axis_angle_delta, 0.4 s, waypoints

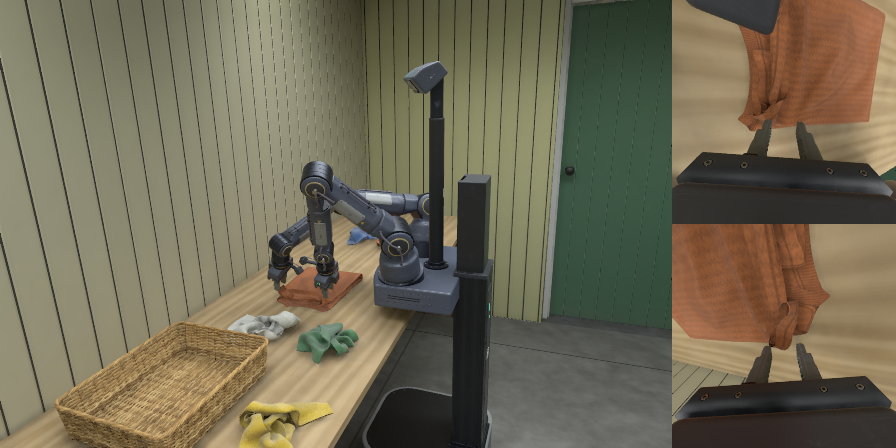R 555 153 868, 31 -37 -88, 12 93 -35, 35. L 345 152 868, 18 -43 -88, -8 -90 43, 35. Base. Camera -407 1658 1612, 41 -87 -28, -91 -41 -5

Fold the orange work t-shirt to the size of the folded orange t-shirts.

right position: -0.1 -1.4 3.6; rotation: 0.84 0.50 0.22 6.3; gripper: 4.1
left position: -0.3 -1.3 3.4; rotation: 0.95 0.29 0.15 6.6; gripper: 4.2
base: 0.0 0.0 0.0
